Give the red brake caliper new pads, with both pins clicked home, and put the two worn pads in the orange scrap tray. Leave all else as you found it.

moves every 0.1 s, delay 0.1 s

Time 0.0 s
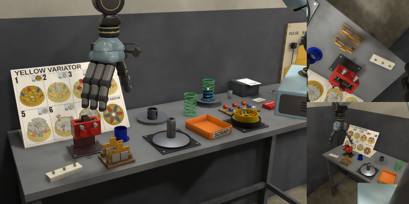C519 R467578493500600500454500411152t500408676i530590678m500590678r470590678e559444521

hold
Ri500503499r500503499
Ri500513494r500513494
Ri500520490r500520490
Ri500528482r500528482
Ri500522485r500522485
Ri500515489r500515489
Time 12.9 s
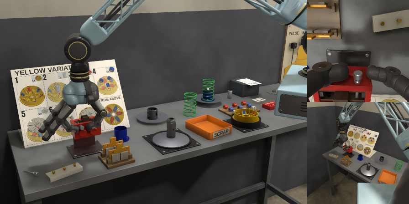C519 R440614506499600503411500454025t500475658i530625657m500523660r470625657e532474518

hold
hold
Rt500503500m500496500
Rt500504500m500495500
Rt500504500m500495500
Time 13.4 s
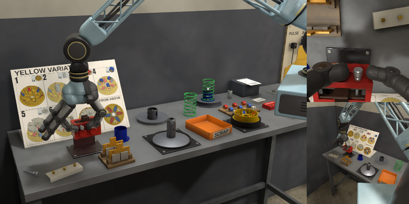C519 R440614507499600503411500454022t500476658i530625657m500521660r470625657e532474519

Rt500504500m500495500
Rt500504500m500495500
Rm500495500
Rt500504499m500501500
Rt500504499
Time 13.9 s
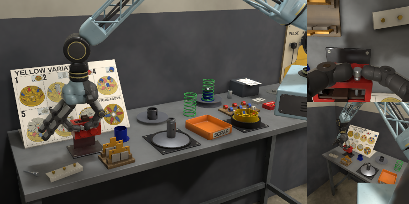C519 R439614507499600503411500454012t500480659i530625657m500516661r470625657e532474519

Rt500501499m500501499
Rt500508495i500496503m500482491r500496503
Rt500516488i500493506m500469479r500493506
Rt500522484i500493506m500462471r500493506
Ri500492506m500465473r500492506
Rt500522485i500492506m500465473r500492506
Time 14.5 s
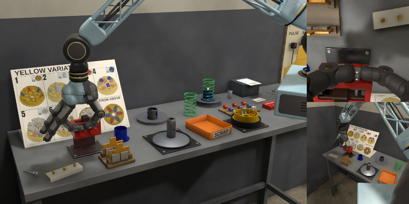C519 R439614507499600503411500454005t500484656i530618662m500512658r470618662e531475518

Ri500492506m500465474r500492506
Ri500492505r500492505
Ri500492505r500492505
R501500500i500492505r500492505
R503500496i500492505r500492505
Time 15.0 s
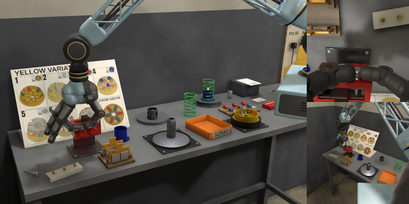C519 R439614507499600503411500454005t500484657i530606670m500512659r470606670e531474518

R506500491i500492504r500492504
R509500485i500495502m500465473r500495502
R512500478
R516500471t500521486i500497501m500465472r500497501
R517500466
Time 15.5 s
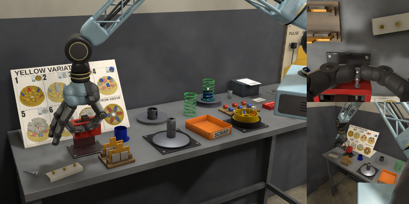C519 R441614504499600503411500454004t500485656i530598675m500512659r470598675e532473517

R513501470
R503504481500500501500
R490511493499501502500
R478516497498503503500
R467522499497504504500
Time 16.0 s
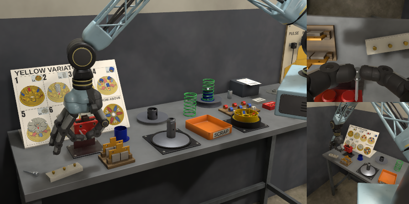C519 R443617492497600502411498454004t500485656i530596676m500512659r470596676e533472510

R460526500496504505500
R458529501496504505500
R458529501496504506500
R461527500496504506500
R466523500497503505500
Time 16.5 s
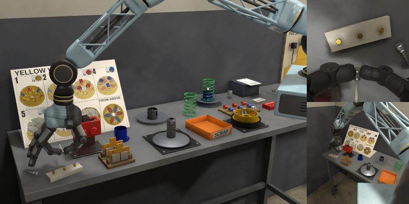C519 R423630491490599497408489462004t500485656i530595676m500512659r470595676e523490512

R476519500498502504500
R486516500498502503500
R494513500
R498510501t500515490m500473481
Rt500505498m500491496
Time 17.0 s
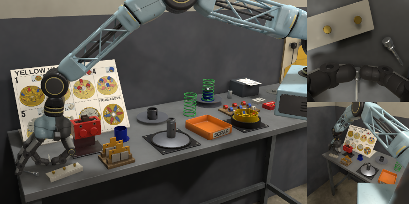C519 R414639491486599494408484465004t500485656i530595676m500512659r470595676e518504513

Rt500499500m500499500
Rm500501500
Rt500499499
Rm500500499
R500500500t500497499m500502499
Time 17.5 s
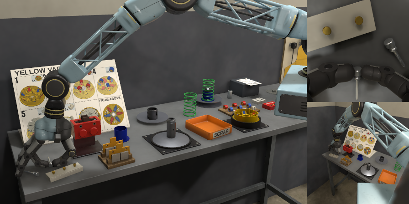C519 R414640491485599494408484465009t500483657i530595676m500515660r470595676e518505513

Rt500492500i500511494m500507499r500511494
Rt500490501i500519489m500510499r500519489
Rt500490501i500520488m500507500r500520488
Rt500491502i500518488m500503501r500518488
Ri500511492r500511492
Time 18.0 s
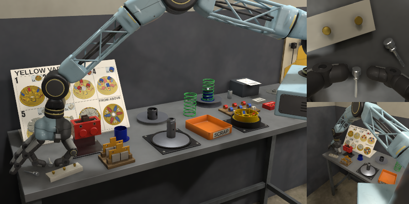C519 R414640491485599494408484465024t500475656i530611667m500523659r470611667e518505513

Ri500508493r500508493
Rt500497503i500505496r500505496
hold
Rt500499503
hold
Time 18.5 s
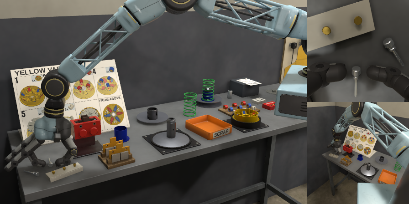C519 R414639491485599494408484465028t500472657i530625657m500523660r470625657e518505513

Rt500498502m500502500
R500499500t500495502m500504500
R501493500
R504480500500499500500m500502500
R509464501501498499500t500499500
R515454502502497497500t500503499
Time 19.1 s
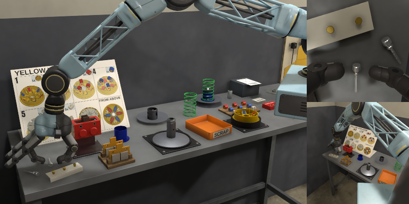C519 R415636491486599494408484465035t500468659i530625657m500526660r470625657e518502513

R522452502502496494500
R527452502503495493500t500503499
R528451503503495493500
R529453508503495493500
R529459517502495493500
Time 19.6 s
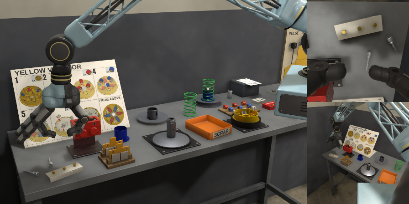C519 R427610492494600498410494457033t500471658i530625657m500526660r470625657e527482513

R528472531502496494500
R525486543
R521499547
R516507542
R511513528
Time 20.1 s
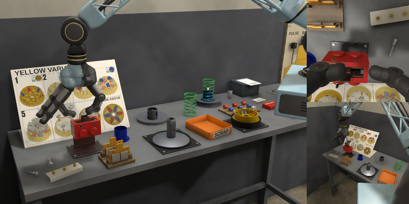C519 R440601510500600500412500453032t500471658i530625657m500526660r470625657e535469522

R505519514
R502521504
R500517501
R500510500
hold
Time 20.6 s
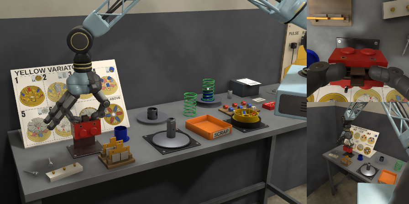C519 R442610516500600500412500453032t500471658i530625657m500526660r470625657e534471526

hold
Rt500501500m500498500
Rt500504500m500495500
hold
Rt500504500m500496500
Rm500496501
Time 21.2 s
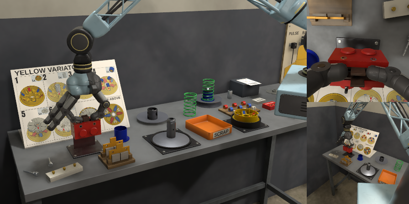C519 R442610516500600500412500453026t500473657i530625657m500523659r470625657e534472526

Rt500503501m500496501
Rm500501501
Rt500504500
Rt500504500m500502500
Rt500504500
Rt500503498i500499501m500492497r500499501
Rt500512493i500496503m500477487r500496503
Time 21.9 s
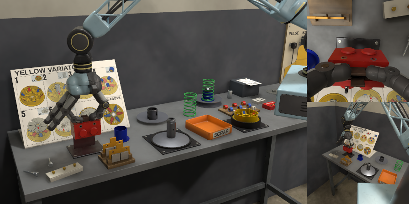C519 R442610516500600500412500453020t500479658i530625657m500522660r470625657e534472526

Rt500520487i500493506m500465476r500493506
Rt500522486i500492507m500464474r500492507
Rt500523486i500492506r500492506
Ri500492506r500492506
Ri500492506r500492506
